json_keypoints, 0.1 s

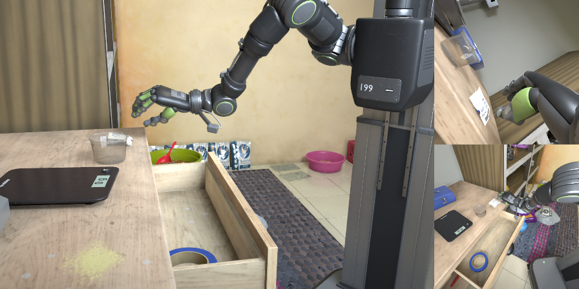R 489 -447 225, 42 -67 -62, 66 -24 71, 25, tips 16 30 113, 25 71 114, 6 71 114, -11 71 111, -28 73 99. Camera 1150 438 473, -70 -66 -28, -69 73 0
{"arm": {"points": [439.1, -367.1, 299.2, 474.1, -442.0, 209.3, 503.9, -453.0, 241.4], "thumb": [16.3, 29.5, 113.3], "index": [24.9, 71.3, 113.8], "middle": [6.2, 70.5, 114.3], "ring": [-11.2, 71.3, 111.3], "little": [-28.0, 72.6, 99.2]}}

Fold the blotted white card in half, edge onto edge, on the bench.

{"arm": {"points": [441.5, -370.9, 302.8, 476.4, -442.3, 210.2, 506.0, -454.4, 241.4], "thumb": [16.3, 30.5, 113.3], "index": [25.0, 71.3, 113.9], "middle": [6.2, 70.2, 114.2], "ring": [-11.2, 70.3, 111.3], "little": [-28.2, 72.1, 99.3]}}
